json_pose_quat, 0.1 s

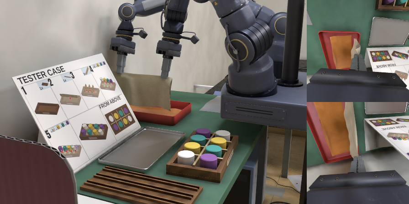R 571 153 181, -1 29 -96, -4 96 29, 2. L 380 146 180, 10 22 -97, -5 98 21, 2. Base. Camera -257 1310 472, 49 -83 -28, -86 -50 -2
{"right": {"position": [0.571, 0.153, 0.181], "rotation": [0.003, 0.020, -0.989, -0.147], "gripper": 0.002}, "left": {"position": [0.380, 0.146, 0.180], "rotation": [0.052, -0.020, 0.993, 0.107], "gripper": 0.002}, "base": [0.000, 0.000, 0.000]}

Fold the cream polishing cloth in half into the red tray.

{"right": {"position": [0.571, 0.160, 0.180], "rotation": [0.005, 0.033, -0.988, -0.152], "gripper": 0.005}, "left": {"position": [0.380, 0.148, 0.179], "rotation": [0.051, -0.029, 0.992, 0.111], "gripper": 0.005}}
